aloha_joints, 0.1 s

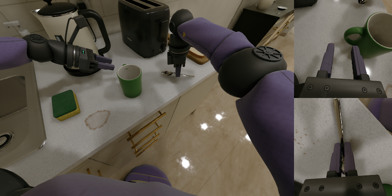R joints 99 0 -93 35 -95 96 -58, 487 -60 28, 0 -17 -98, -100 -5 1, 5. L joints -42 110 35 101 161 -34 104, 425 195 88, 46 -73 -50, -85 -53 0, 29. Torso joints 320. Camera 125 14 323, 59 9 -81, 15 -99 0
[-0.728, 1.919, 0.606, 1.765, 2.818, -0.602, 1.821, 0.43, 1.727, 0.001, -1.618, 0.612, -1.650, 1.678, -1.016, 0.07, 0.320]

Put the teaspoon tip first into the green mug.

[-0.728, 1.918, 0.606, 1.765, 2.818, -0.602, 1.821, 0.43, 1.707, 0.013, -1.624, 0.634, -1.656, 1.659, -0.959, 0.00, 0.320]
